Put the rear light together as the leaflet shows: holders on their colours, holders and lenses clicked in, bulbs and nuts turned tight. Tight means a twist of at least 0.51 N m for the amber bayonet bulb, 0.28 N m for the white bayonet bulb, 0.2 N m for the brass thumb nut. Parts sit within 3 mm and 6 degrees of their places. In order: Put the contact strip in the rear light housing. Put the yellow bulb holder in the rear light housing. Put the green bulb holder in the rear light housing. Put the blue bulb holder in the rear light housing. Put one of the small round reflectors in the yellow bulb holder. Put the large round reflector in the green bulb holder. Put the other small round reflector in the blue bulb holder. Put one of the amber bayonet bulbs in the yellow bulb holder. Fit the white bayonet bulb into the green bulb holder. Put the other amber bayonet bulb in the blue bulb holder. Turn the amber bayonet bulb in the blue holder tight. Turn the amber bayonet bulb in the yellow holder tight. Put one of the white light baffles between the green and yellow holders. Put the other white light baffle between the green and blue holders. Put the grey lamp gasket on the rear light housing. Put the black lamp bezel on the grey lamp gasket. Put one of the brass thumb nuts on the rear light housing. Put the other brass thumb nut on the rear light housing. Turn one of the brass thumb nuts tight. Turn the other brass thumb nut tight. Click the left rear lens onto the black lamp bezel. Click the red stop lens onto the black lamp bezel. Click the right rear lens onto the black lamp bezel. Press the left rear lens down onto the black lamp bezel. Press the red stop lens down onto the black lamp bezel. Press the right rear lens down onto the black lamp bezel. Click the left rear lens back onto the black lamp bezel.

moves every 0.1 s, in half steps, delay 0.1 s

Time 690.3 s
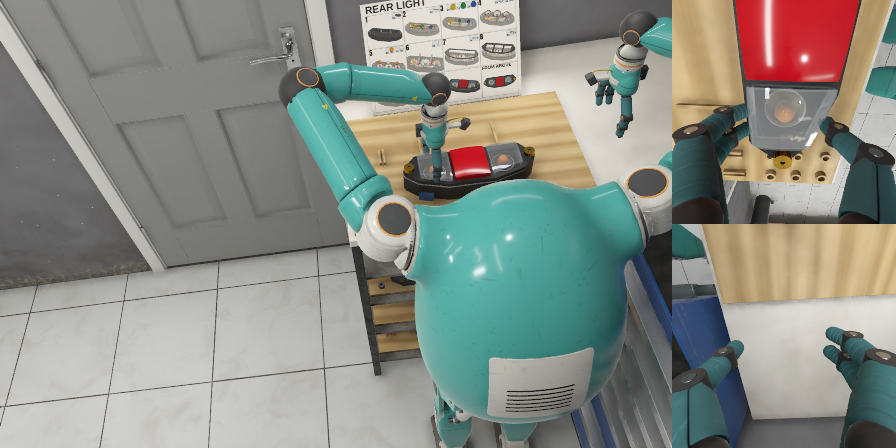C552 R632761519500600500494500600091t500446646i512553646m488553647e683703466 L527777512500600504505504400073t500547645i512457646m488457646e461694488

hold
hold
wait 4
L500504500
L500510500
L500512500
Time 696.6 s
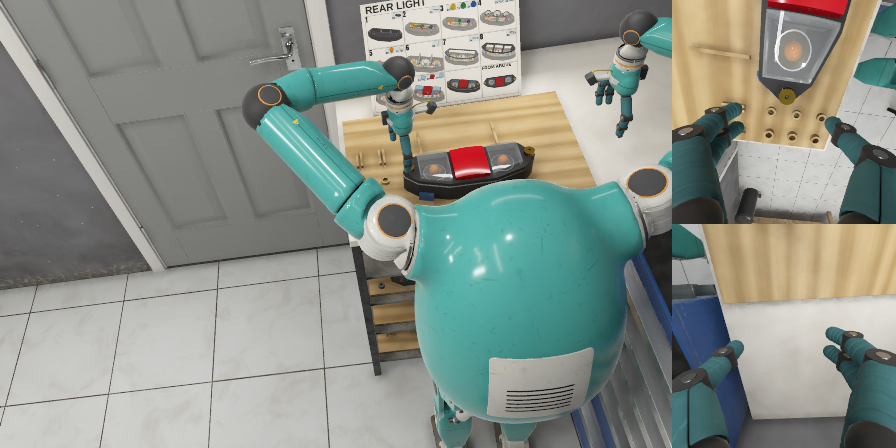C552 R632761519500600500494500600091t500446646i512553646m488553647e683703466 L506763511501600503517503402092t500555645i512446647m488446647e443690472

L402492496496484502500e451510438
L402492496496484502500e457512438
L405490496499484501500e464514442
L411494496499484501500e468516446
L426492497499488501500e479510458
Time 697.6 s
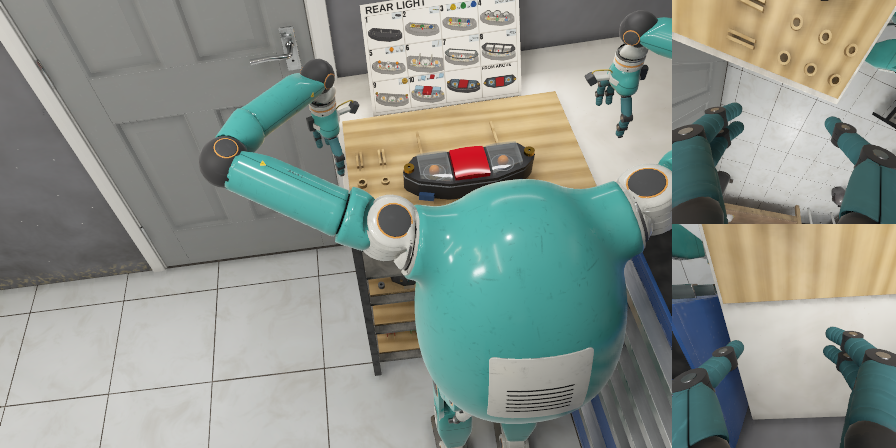C552 R632761519500600500494500600091t500446646i512553646m488553647e683703466 L466760509500600500539500408092t500555645i512446647m488446647e426696447

hold
L500500500
hold
hold
hold
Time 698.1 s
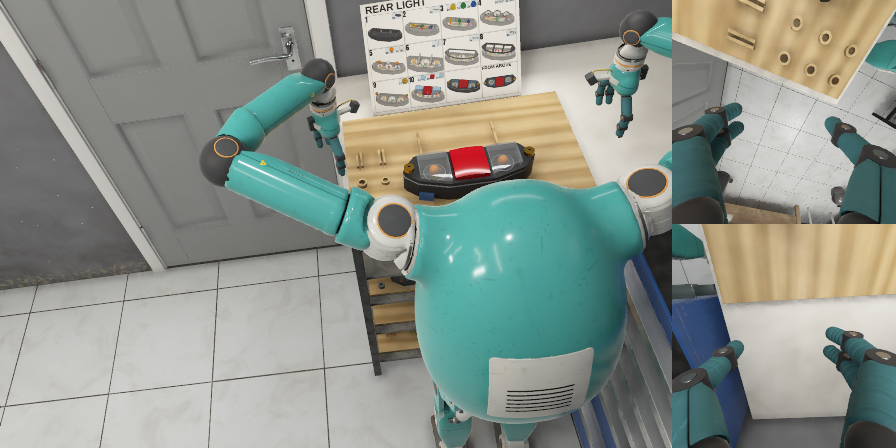C552 R632761519500600500494500600091t500446646i512553646m488553647e683703466 L467760509500600500539500408092t500555645i512446647m488446647e426696447

hold
hold
hold
hold
hold
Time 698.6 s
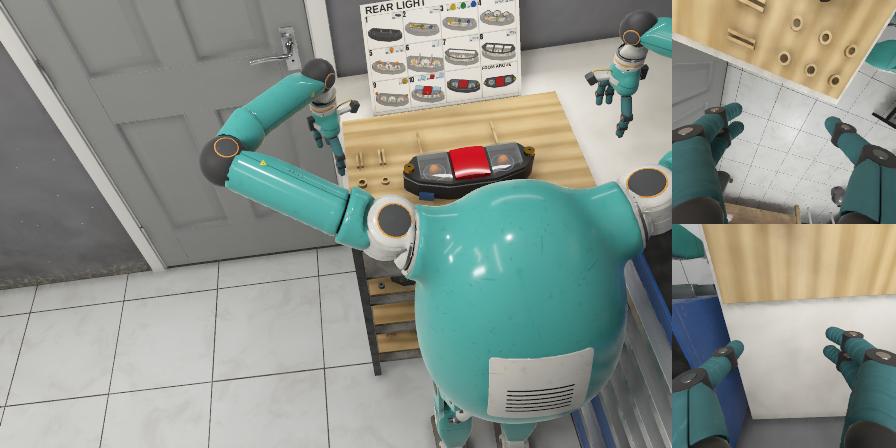C552 R632761519500600500494500600091t500446646i512553646m488553647e683703466 L467760509500600500539500408092t500555645i512446647m488446647e426696447

done
